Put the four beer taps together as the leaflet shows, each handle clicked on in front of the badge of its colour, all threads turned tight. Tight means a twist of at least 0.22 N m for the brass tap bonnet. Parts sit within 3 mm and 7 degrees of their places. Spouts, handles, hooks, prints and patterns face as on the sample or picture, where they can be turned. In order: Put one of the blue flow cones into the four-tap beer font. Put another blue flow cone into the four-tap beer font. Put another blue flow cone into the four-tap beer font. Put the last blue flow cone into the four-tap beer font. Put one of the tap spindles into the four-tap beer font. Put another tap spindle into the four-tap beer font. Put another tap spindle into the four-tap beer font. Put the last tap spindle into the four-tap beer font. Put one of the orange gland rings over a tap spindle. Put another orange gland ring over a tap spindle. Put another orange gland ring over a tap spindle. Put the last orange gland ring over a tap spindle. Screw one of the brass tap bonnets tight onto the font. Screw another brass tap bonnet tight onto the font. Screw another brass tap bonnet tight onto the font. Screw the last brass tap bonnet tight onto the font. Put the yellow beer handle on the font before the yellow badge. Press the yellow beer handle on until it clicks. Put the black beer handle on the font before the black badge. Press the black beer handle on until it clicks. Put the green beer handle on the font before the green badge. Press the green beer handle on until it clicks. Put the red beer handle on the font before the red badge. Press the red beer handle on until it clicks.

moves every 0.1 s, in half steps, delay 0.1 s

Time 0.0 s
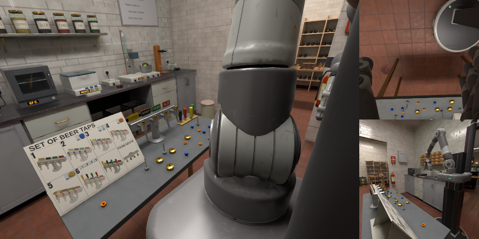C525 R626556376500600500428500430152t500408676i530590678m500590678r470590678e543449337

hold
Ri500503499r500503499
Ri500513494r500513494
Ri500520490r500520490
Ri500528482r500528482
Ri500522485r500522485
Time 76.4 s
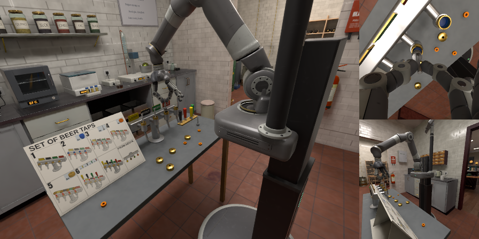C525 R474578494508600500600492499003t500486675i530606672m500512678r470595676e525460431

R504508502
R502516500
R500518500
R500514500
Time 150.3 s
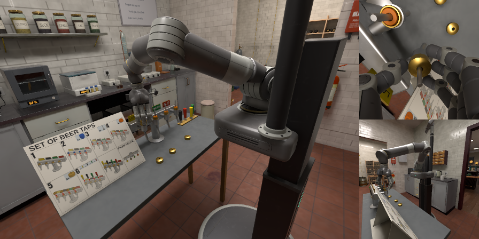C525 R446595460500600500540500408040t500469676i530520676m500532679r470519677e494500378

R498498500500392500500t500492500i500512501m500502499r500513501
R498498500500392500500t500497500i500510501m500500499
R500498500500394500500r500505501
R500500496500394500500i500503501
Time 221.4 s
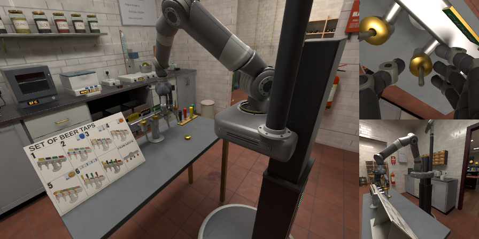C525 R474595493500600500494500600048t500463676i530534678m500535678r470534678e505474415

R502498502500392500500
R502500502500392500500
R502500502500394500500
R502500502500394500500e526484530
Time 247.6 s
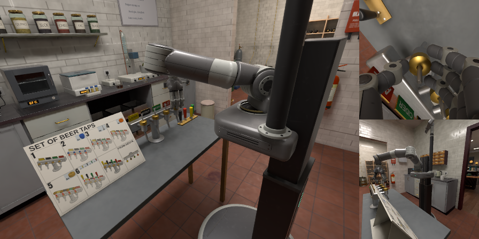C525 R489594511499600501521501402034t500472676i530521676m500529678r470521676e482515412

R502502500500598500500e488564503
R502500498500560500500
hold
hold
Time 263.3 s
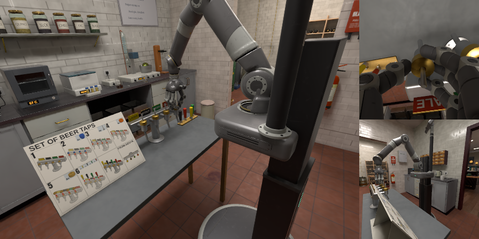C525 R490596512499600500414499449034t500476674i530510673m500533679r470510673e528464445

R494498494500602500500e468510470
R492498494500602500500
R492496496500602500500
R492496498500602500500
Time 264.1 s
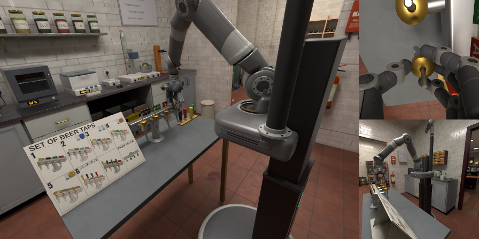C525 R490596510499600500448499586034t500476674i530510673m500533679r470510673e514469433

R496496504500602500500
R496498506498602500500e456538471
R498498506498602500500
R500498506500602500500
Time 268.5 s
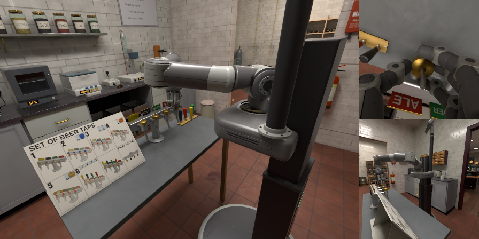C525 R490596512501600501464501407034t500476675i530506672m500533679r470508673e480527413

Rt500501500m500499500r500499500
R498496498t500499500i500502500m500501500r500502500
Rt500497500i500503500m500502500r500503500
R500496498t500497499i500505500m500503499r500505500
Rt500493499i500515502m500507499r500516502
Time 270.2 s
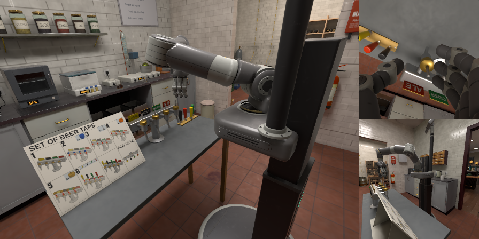C525 R504575514500600501475501403051t500462676i530536678m500536678r470536678e484508416

R546530541498466498500
R533534550500466498500
R519536557500466498500
R506536562500464500500
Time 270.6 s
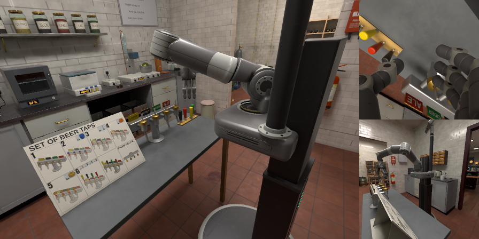C525 R513582524501600499501499400051t500462676i530536678m500536678r470536678e487504428

R498536564500464500500
R496536564500466500500
R494536564500466500500
R494534564500466500500
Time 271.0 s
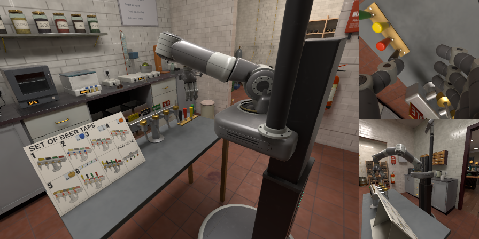C525 R513590538502600498528498404051t500462676i530536678m500536678r470536678e491506442

R498534562500466500500
R500536562500464500500
R504538562500464500500
R510538561500466502500
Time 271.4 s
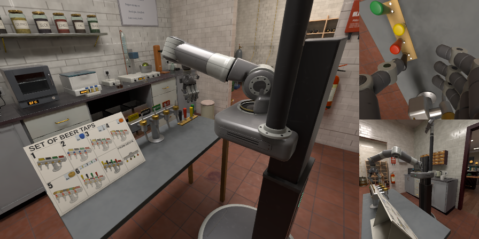C525 R513598552503600497553496416051t500462676i530536678m500536678r470536678e496510456

R514540559500474502500
R517542555502482500500e525538554
R514538541502490500500e516536535
R507528522
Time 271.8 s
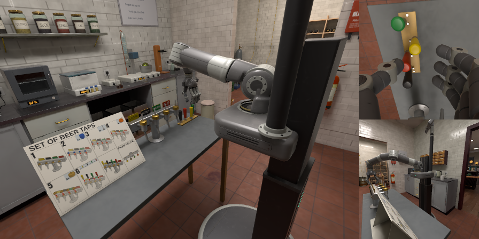C525 R516607565503600497568495427051t500462676i530536678m500536678r470536678e502516470

R504514508
hold
hold
hold
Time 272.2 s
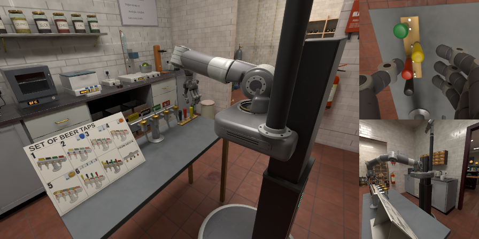C525 R517609567503600497568496427051t500462676i530536678m500536678r470536678e504520473

R498522500t500504500i500496500m500495500r500496500
R496542500
R498548502t500501500i500501500m500499500r500500501
R500542502t500508498i500496499m500496499r500497500
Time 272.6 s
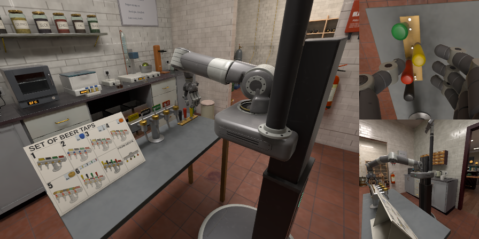C525 R516615567503600497568496427045t500464676i530533678m500533678r470533678e504522473

R500532500t500502500i500499500m500499500r500498500
R500524498t500508498i500496499m500495499r500496499
R498514498t500498501i500500501m500501500r500499500
Rm500501500
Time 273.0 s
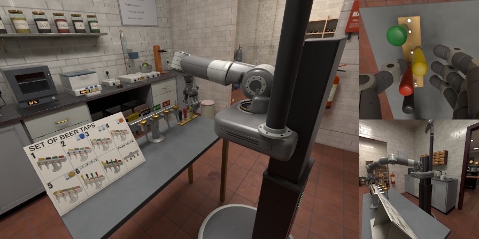C525 R516622567503600497568496427038t500469675i530531677m500530678r470531678e503526474

R500498500t500497501
hold
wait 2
Rt500509500i500491500m500492500r500492500
Rt500512500i500487500m500488500r500488500
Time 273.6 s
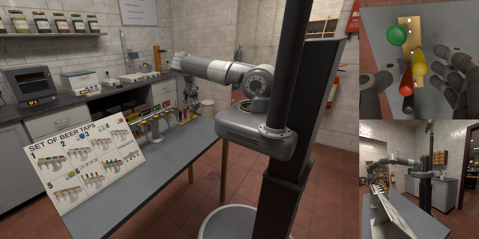C525 R516622567503600497568496427041t500467676i530532678m500531678r470531678e503527474

Rt500512500i500487500m500488500r500488500
Rt500503499i500498499m500499500r500499500
Rt500504498i500499499m500499499r500500499
Rt500506497i500499498m500496498r500500499
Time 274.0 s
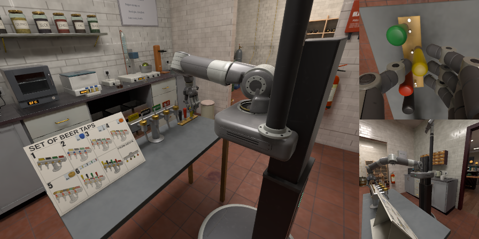C525 R516622567503600498568496427025t500476676i530521678m500524679r470522678e503526474

R500494500i500498499
R500480500i500497499m500494498r500497499
R500456498r500498500
R498430494i500499500
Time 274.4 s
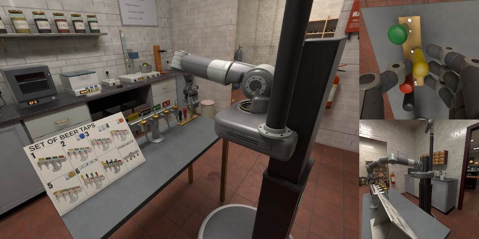C525 R516619567503600498568496427024t500477675i530519677m500524678r470520677e503525474

R495412490500498500500t500505499e497452482
R491404481500494500500m500493498e495448476
R488404473498492500500e496442468
R484406463498488500500i500499500r500499500
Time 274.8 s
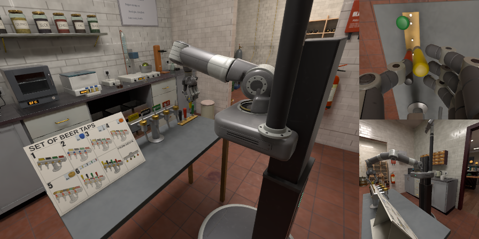C525 R515600564503600498570497429023t500478675i530519677m500524678r470520677e503515469

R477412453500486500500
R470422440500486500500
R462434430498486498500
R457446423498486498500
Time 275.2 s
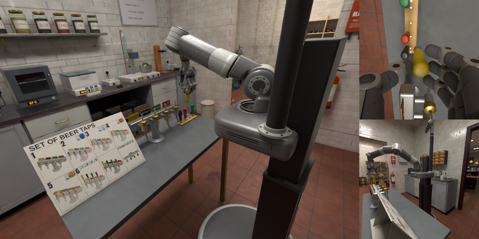C525 R509581552502600499577498437023t500478675i530518677m500524678r470519677e501500457

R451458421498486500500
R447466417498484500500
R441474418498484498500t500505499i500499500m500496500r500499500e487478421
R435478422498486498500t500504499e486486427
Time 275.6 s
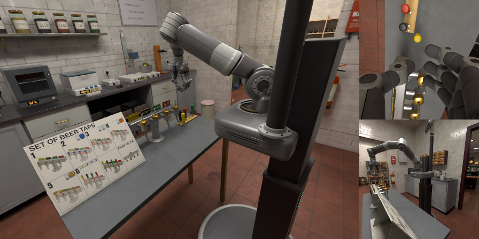C525 R498572534503600499584497446014t500481674i530518677m500518676r470519677e498490440

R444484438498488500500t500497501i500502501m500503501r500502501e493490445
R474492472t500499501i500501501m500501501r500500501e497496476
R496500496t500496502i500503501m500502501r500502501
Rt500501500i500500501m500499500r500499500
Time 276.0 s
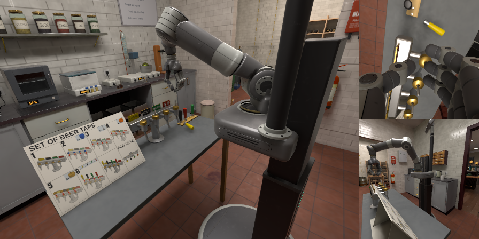C525 R489569524503600499587497452014t500482675i530518678m500519678r470519678e496488427

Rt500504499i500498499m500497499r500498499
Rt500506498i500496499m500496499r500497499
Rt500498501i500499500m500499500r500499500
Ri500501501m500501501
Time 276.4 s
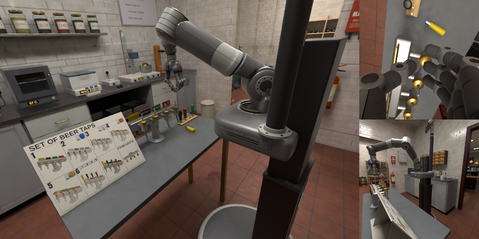C525 R489569524503600499587497452009t500485674i530517677m500517677r470518677e496488428

hold
Rt500494503i500506502m500504502r500506502
Rt500481507i500522505m500521506r500522505
Rt500457508i500572500m500547506r500572500
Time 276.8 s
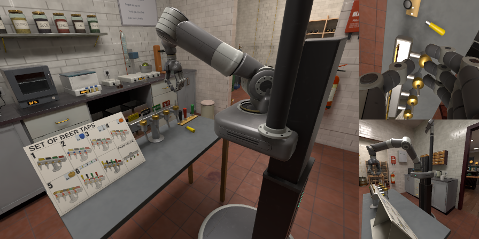C525 R489569524503600499587497452017t500479677i530520679m500520679r470520679e496488428

Rt500446504i500584489m500550503r500584489
Rt500446496i500572481m500544497r500572481
Rt500460492i500538482m500531494r500538482
Ri500516490m500522494r500517490
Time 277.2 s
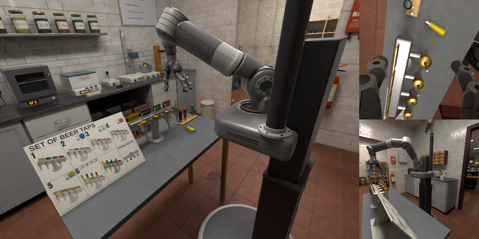C525 R489569524503600499587497452126t500425682i530606671m500574683r470606671e496488428

Ri500514489r500514490
Rt500494497i500511491r500511491
R510490495t500506498i500509493m500493499
R527476484502496498500t500510499m500488500
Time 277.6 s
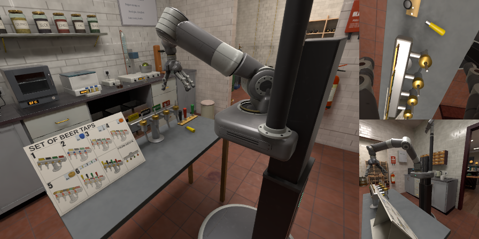C525 R489569524503600499587497452152t500409677i530622659m500590678r470622659e496488428

R548474469504488498500t500510499
R567486456508476496500t500510499m500490499
R575504450512470493500t500508500m500489500
R571522452514468493500t500507500m500489500
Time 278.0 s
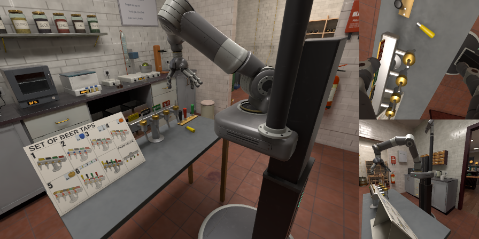C525 R501565517505600504593497463130t500422676i530625657m500575678r470625657e500480419

R563540456514466493500t500506500m500488500
R558556461514466493500t500506500m500489500
R548570471514466495500t500507500m500489500
R535578480514468497500t500508500m500488500
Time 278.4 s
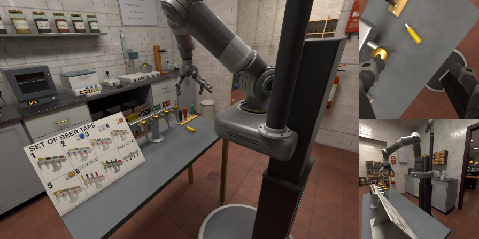C525 R515576508506598517599496489109t500429676i530625657m500561678r470625657e505475404

R525584489514468497500t500509500m500488500
R514588497516466499500t500509500m500488500
R506582502516468501500t500509500m500488500e512486539
R502570506512474501500t500509500m500488500
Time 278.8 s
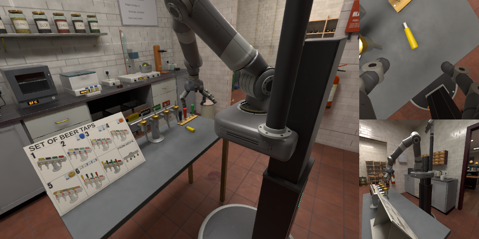C525 R519595506501596528599495514086t500438676i530625657m500547678r470625657e507472405

R498562508510478501500t500509500m500488500
R496556508510480503500t500509500m500490500
R498550508510482503500t500510500m500495500e499506550
R496548508508482502500t500511500m500496500e462540524
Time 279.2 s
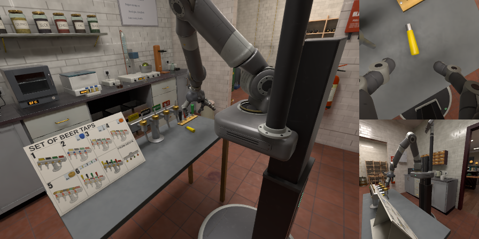C525 R519608508495593535595494531064t500447676i530625657m500534678r470625657e510469418

R492548508508482504500t500512500e439566508
R489560513508484504500t500512500
R491572517508484504500t500501499m500498499
R491564515506490502500t500503499i500497502m500494499r500498502
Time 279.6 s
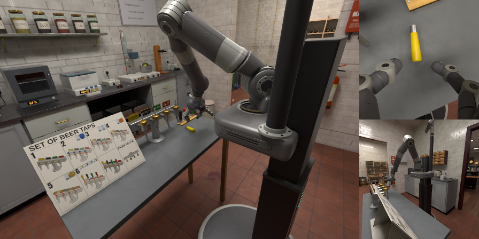C525 R517621510488591539590494543049t500460676i530625657m500532678r470625657e499482422

R493544510t500506500i500499500m500500499r500500501
R496522504t500505499i500499500m500497499r500499501
Rt500507499i500497503m500494499r500495504
Rt500501500i500502499m500502501r500500499
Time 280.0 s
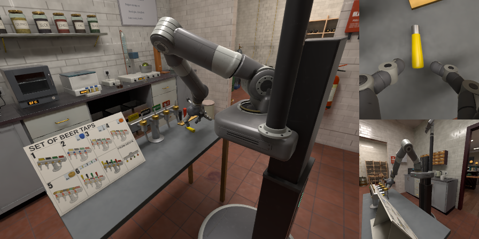C525 R516629512486590541589493545042t500464676i530623658m500529677r470623659e490496424

Rt500502500r500503497
R500502500500498500500r500507494
R498520508500494500500
R493542516500488500500r500503497
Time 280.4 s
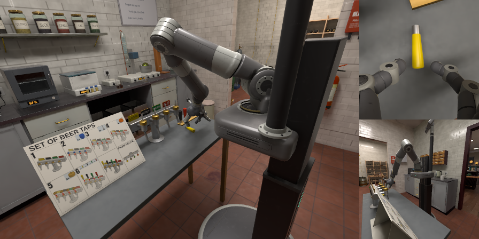C525 R516629512486590540588493546042t500466675i530625657m500531678r470620661e490497424

R495550516500488500500m500501500r500504496
R497546510500494502500r500504496
R498536504500498502500r500505496
R500524500
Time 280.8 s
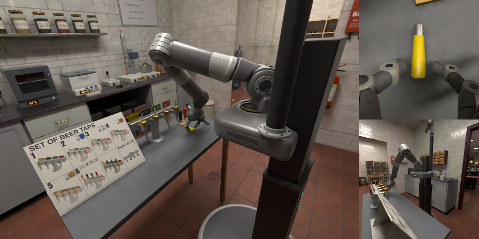C525 R515640515483590539585494552042t500466675i530625657m500531678r470621661e486508429

R500512500r500504496
R500504500r500502498
Rr500501499
hold
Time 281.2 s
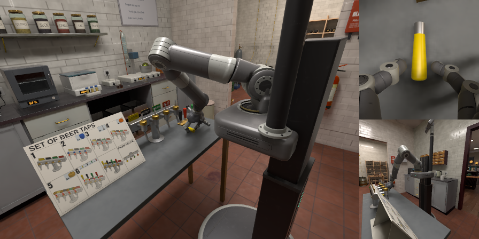C525 R515642515483590539585494552042t500466675i530625657m500532678r470625657e485512430

Rt500502501m500497500
Rt500510500m500489500
Rt500511500m500488500
Rt500508500m500494500
Rt500504499i500498501m500495498r500498502
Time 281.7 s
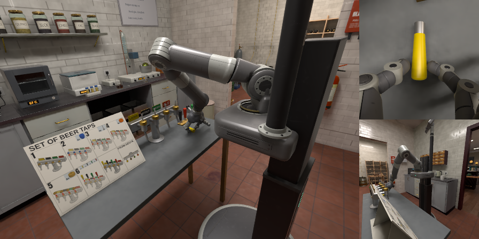C525 R515642515483590539585494552025t500474676i530625657m500522678r470625657e485512430

Rt500506498i500494505m500491496r500493506
Ri500493506m500489496
Rt500506498i500492506m500491497r500493506
Rt500503499i500492506m500495499r500492506
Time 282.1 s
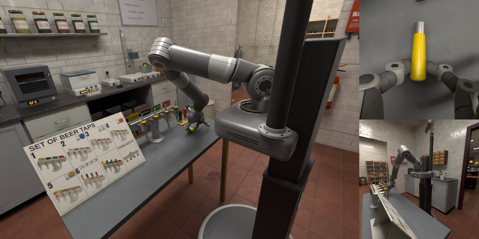C525 R515642515483590539585494552022t500475675i530619662m500520677r470619662e485512430

Ri500492506r500492506
Ri500492505
R500498500i500492505r500494504
R504478496i500493504
